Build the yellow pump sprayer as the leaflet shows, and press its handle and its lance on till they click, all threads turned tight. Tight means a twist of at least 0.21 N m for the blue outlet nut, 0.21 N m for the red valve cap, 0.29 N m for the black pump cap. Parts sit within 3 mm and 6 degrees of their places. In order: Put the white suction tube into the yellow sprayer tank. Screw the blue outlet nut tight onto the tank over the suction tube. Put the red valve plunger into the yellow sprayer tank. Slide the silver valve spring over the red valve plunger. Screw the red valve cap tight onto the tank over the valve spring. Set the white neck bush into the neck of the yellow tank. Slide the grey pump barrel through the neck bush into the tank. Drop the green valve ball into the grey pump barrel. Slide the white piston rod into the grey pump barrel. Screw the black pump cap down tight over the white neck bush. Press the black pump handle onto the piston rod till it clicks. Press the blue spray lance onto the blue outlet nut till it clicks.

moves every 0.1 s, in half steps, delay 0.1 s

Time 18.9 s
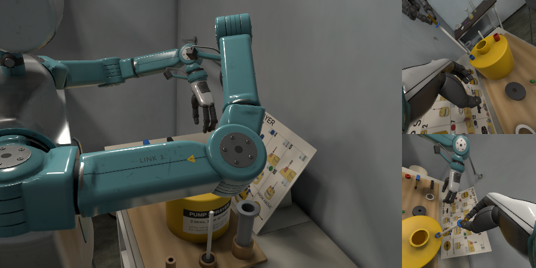C527 R522576444501600502527498596000t515539625i516559626m506544568e516566358 L507613486500600500446500584047t515484624i524422626m506422625e429582513

R501506502
R498504501
R498506501
R501508502
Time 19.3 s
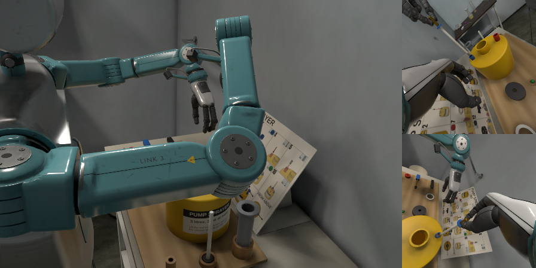C527 R522577444501600502527498596000t515539625i516559626m506544568e516567358 L507613486500600500446500584047t515484624i524422626m506422625e429582513

R501508502
R500508500
R500510500
R500510500
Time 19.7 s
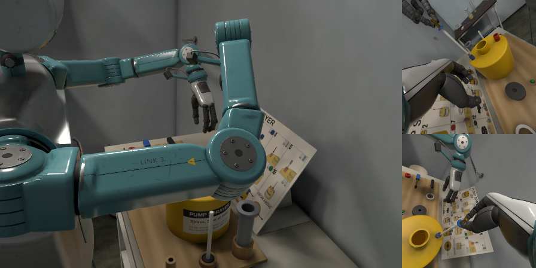C527 R522579444501600502527498596000t515539625i516559626m506544568e516568358 L507613486500600500446500584047t515484624i524422626m506422625e429582513

R500506500
hold
hold
R500522500 L480506499
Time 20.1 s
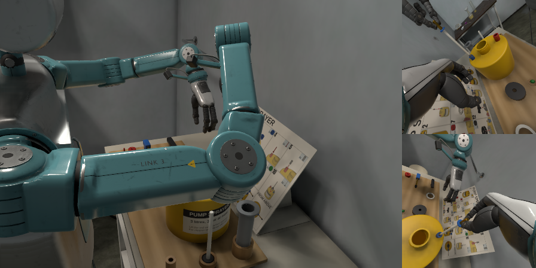C527 R522580444501600502527498596000t515539625i516559626m506544568e516569357 L507613486500600500446500584047t515484624i524422626m506422625e429582513

R499544498 L460516498500496500500
R499558498 L437534496500486500500
R499560498 L420552496500476500500
R499564498 L409560493498476501500e387500525
